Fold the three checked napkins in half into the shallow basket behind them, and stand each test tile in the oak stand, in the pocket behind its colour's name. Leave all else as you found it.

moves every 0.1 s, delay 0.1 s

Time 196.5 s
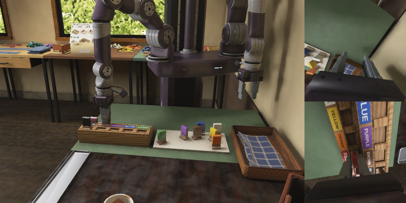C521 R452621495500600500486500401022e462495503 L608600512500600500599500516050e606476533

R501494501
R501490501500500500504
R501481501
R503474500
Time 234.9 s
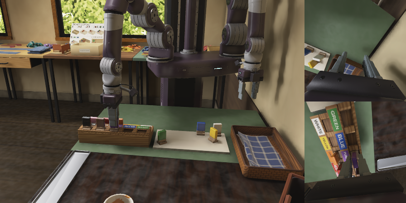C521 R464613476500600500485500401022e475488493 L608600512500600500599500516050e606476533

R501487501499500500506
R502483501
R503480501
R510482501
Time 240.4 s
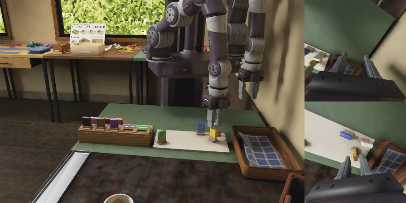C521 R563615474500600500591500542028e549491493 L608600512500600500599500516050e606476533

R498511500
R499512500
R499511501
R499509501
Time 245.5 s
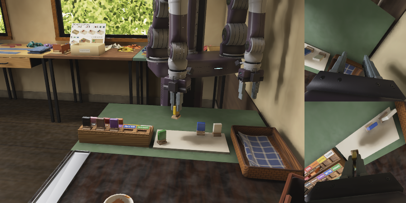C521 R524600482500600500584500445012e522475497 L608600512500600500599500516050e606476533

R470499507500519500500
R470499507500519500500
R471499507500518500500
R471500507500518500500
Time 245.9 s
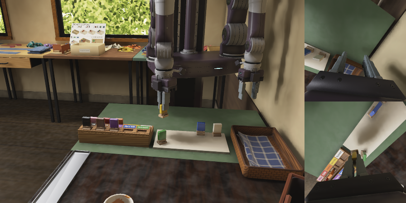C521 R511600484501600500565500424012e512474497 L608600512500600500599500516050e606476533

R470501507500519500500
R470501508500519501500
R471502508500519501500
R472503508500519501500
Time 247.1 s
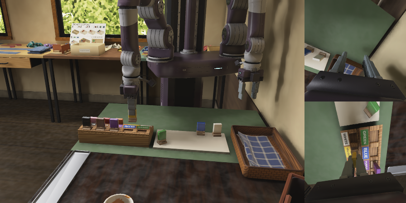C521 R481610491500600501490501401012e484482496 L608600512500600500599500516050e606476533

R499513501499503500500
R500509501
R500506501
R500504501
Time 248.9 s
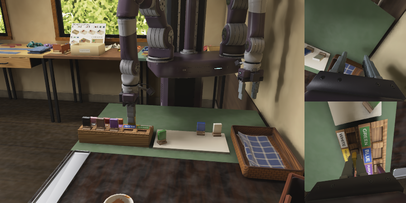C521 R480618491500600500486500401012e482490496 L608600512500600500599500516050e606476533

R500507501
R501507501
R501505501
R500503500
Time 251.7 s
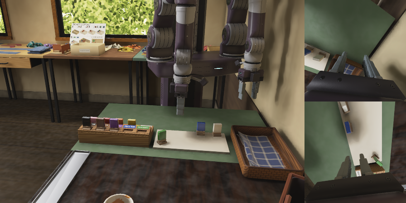C521 R533607490499600500485500401028e529480497 L608600512500600500599500516050e606476533

R543502497500501499500e528505511
R536505497
R529509498
R517513501
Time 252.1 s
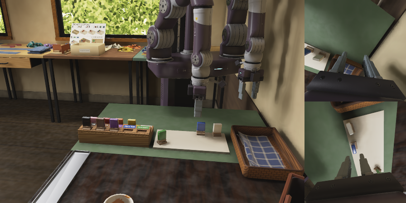C521 R549610488499600500484500401028e542483499 L608600512500600500599500516050e606476533

R507511501
R502506501
hold
hold
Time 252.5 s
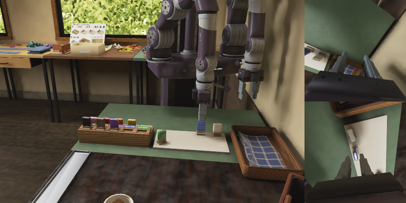C521 R553613488499600500484500401028e546487498 L608600512500600500599500516050e606476533

hold
R499501501
R499502501
R499505500
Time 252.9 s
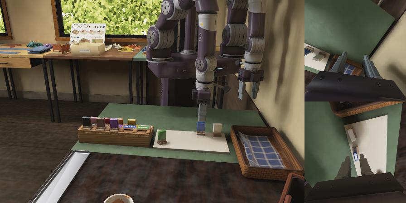C521 R553614488500600500484500401028e546487498 L608600512500600500599500516050e606476533

R499508500
R499510501
R500511501
R500512501
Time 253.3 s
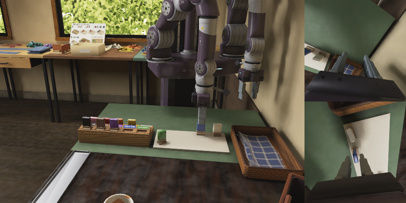C521 R553617488500600500484500401028e547491496 L608600512500600500599500516050e606476533

R500512500
R499509501
R499505501
Re502502497
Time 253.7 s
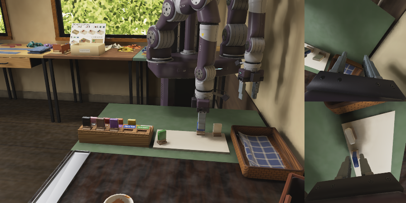C521 R552623488500600501484500401028e548495494 L608600512500600500599500516050e606476533

hold
hold
hold
R500499501500500500496
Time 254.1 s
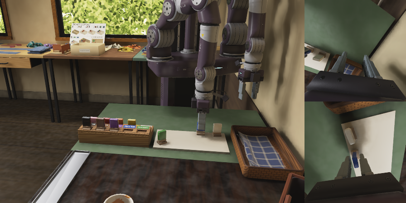C521 R553623488500600500484500401028e549496493 L608600512500600500599500516050e606476532

hold
R500500501499500500496
hold
R499499500500500500496
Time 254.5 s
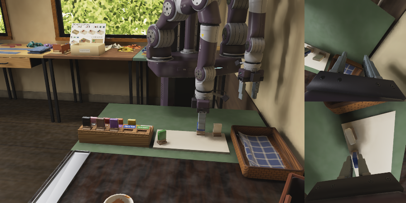C521 R553623488500600500484500401020e549496493 L608600512500600500599500516050e606476532

hold
R499499501500500500496
hold
R500499501500500500497
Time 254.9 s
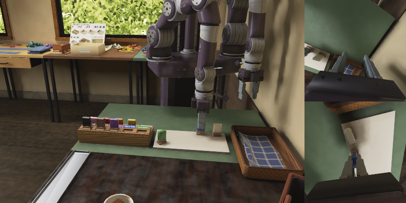C521 R552623488500600500484500401013e549496493 L608600512500600500599500516050e606476532

hold
R500500501500500500497
R499500501500500500497
R499499501500500500497
R500499501500500500497
R500499501500500499497
R499499501500500499497
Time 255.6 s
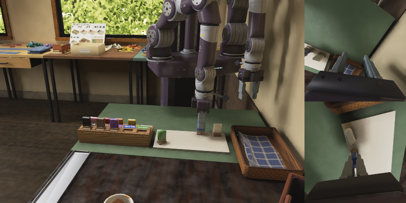C521 R553623488500600500484500401012e549496493 L608600512500600500599500516050e606476532

R499499500500500500497
R500500500500500500497
R500500501500500500497
R500499501500500500497
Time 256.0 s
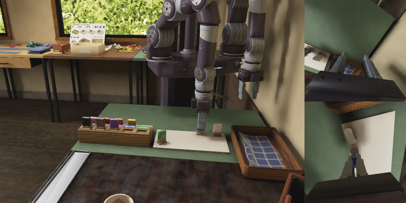C521 R553623488500600500484500401012e549496493 L608600512500600500599500516050e606476532

R499499501500500500497
R499499501499500500497
R499494501499500500497
R500488501500500500497
R500478501500500500497
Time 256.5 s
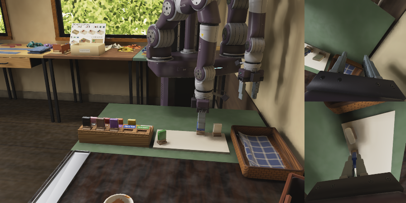C521 R552622488500600500484500401012e549495494 L608600512500600500599500516050e606476532

R499469501500500500505e488474517
R496462500e482468521
R491459499e477467521
R478468496e474474513
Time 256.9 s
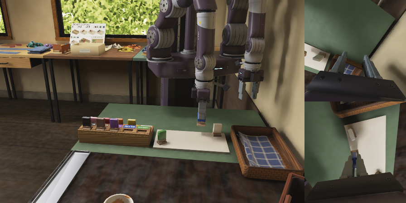C521 R552610488500600499484499401012e543484500 L608600512500600500599500516050e606476533

R464480493e469484503
R456491492
R452497492500499501500
R451499492
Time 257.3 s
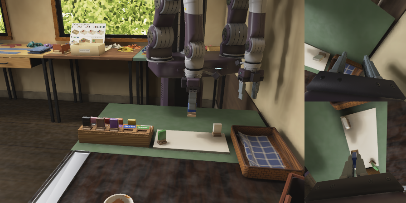C521 R539600485501600500484500401012e531476503 L608600512500600500599500516050e606476533

R452499491
R451500491
R451500492
R451500492
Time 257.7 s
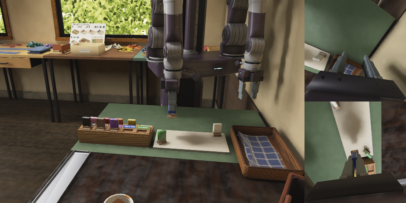C521 R519600482501600500485500401012e516475500 L608600512500600500599500516050e606476533

R451500492
R452500492
R452500492
R454502493500499502500
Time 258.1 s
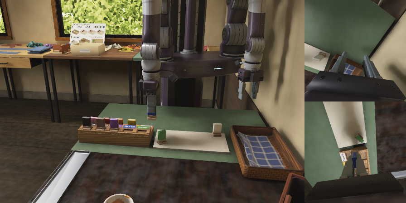C521 R501601478502600500485500401012e502477499 L608600512500600500599500516050e606476533

R458505493
R467510495
R476514496
R486513498
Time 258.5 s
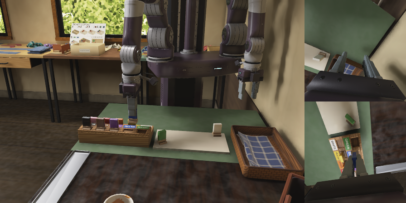C521 R483602475501600500486500401012e490480497 L608600512500600500599500516050e606476533

R494510500
R499505501
hold
hold
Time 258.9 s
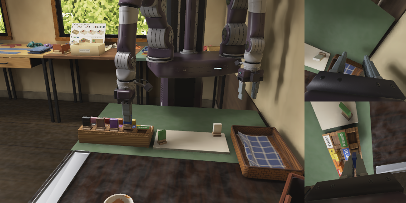C521 R477608474500600500486500401012e487484495 L608600512500600500599500516050e606476533

hold
hold
hold
hold
R501499501
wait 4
R501499501
R501501501
R500503501
R500505501
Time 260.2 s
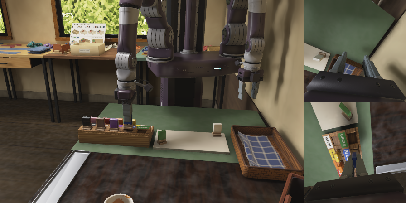C521 R478608474500600500486500401012e487485495 L608600512500600500599500516050e606476533

R500507500
R500507500
R501507501
R501505501
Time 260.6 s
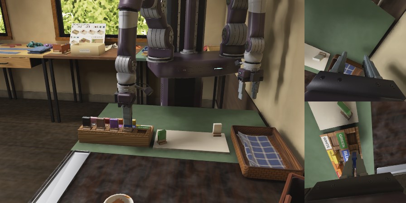C521 R478612474500600500486500401012e486487493 L608600512500600500599500516050e606476533

R501503501
hold
R501501501
hold
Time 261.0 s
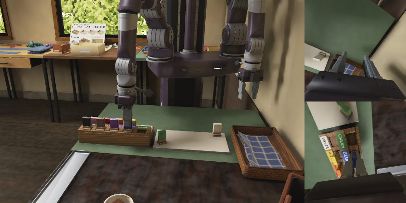C521 R478613474500600500486500401012e486489492 L608600512500600500599500516050e606476533

hold
R501500501500500500510
hold
R501499501
hold
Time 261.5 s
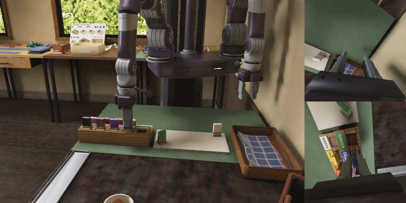C521 R478613474500600500486500401022e486489492 L608600512500600500599500516050e606476533

R500494501
R500488501500500500506
R502480501
R505474502
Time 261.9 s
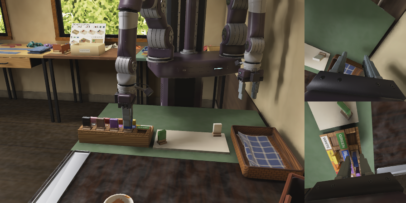C521 R478612474500600500486500401028e487487493 L608600512500600500599500516050e606476533

R518477503
R533485505
R542494506500499500500
R545500506500498499500
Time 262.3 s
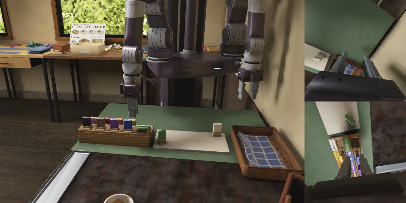C521 R485602475500600500486500401028e494479498 L608600512500600500599500517050e606476533

R547502507500498499500
R547503507500497499500
R547503507500497499500
R547502507500497499500
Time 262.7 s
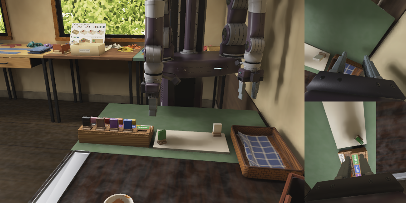C521 R502603477499600500488500401028e507478497 L608600512500600500599500516050e606476533

R548503507500497499500
R548503507500497499500
R548503507500497499500
R547503507500497499500
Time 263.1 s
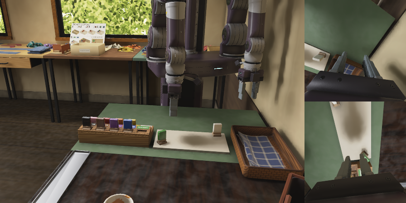C521 R525604480499600500494500400028e522479497 L608600512500600500599500516050e606476533

R547503507500497498500
R547503507500497498500
R547504507500497499500
R546504507
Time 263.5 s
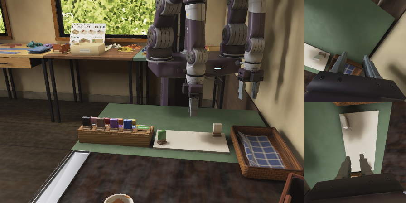C521 R545606482499600500498500400028e536481500 L608600512500600500599500516050e606476533

R543505506500498499500
R539506506
R531510505
R523513504500499498500
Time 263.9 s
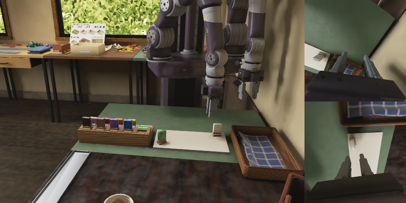C521 R563608485499600500501500400028e548485503 L608600512500600500599500516050e606476533

R513512503
R505509501
R501505500
hold
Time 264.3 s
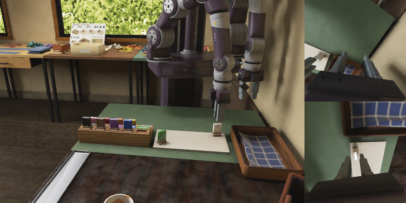C521 R569612485500600500502500400028e553490503 L608600512500600500599500516050e606476533

hold
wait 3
R499499501
hold
hold
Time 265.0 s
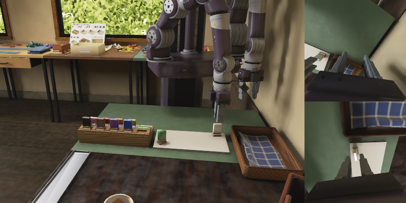C521 R569613485500600500502500400028e553490502 L608600512500600500599500516050e606476533

hold
R499501501
R498502501
R498505501
R498508500500501500500
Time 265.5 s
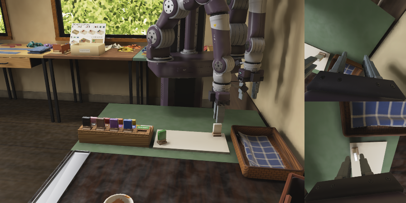C521 R569614485500600500502500400028e553491502 L608600512500600500599500516050e606476533

R498510500
R499512501
R499512501
R499511501
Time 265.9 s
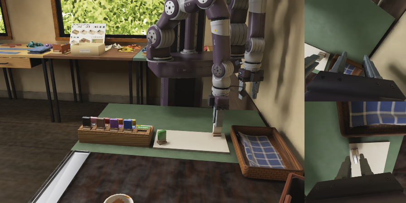C521 R569619485500600500501500400028e555494500 L608600512500600500599500516050e606476533

R499508501
R500506501
hold
hold
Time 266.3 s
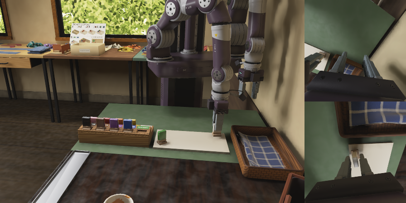C521 R569623485500600500501500400028e556498499 L608600512500600500599500516050e606476533

R499499501500500500496
hold
R499499500500500500496
R500499500
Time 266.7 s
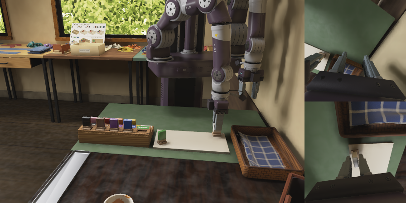C521 R569623485500600500501500400024e556498499 L608600512500600500599500516050e606476533

R500499501500500500496
hold
R499500501500500500496
hold
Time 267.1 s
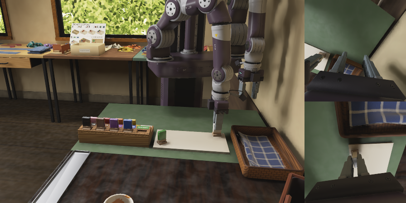C521 R569623485500600500501500400016e556498499 L608600512500600500599500516050e606476533

R499500501500500500497
hold
R499500501499500500497
R499500501499500500497
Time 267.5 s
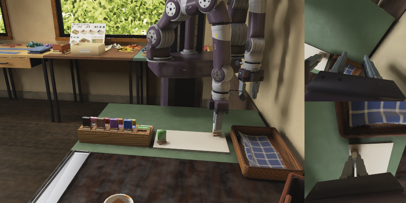C521 R569623485500600500501500400012e556498499 L608600512500600500599500516050e606476533

R499500500500500500497
R499500500500500500497
R500500500500500500497
R500499501500500500497
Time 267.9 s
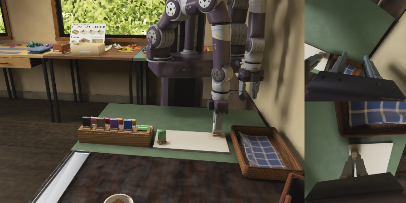C521 R569623485500600500501500400012e556498499 L608600512500600500599500516050e606476533

R500495501500500500497
R499489501500500500497
R499480500500500500497
R498473501500500500497
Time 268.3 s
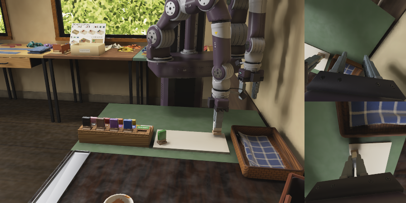C521 R569621485500600500501500400012e556496500 L608600512500600500599500516050e606476533

R497466501500500500497
R493462501500501500497
R480468502500502500497
R467479502500502500497
